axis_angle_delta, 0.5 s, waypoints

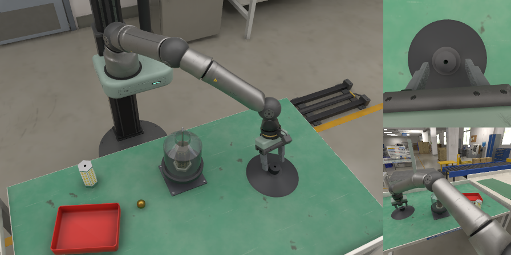R 720 354 65, 38 5 -92, 12 -99 0, 66. Camera 1243 -228 1087, -59 28 -76, 41 91 2

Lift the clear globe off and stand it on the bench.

position: -5.1 -7.3 7.6; rotation: -0.02 0.15 -0.99 6.2; gripper: 7.2
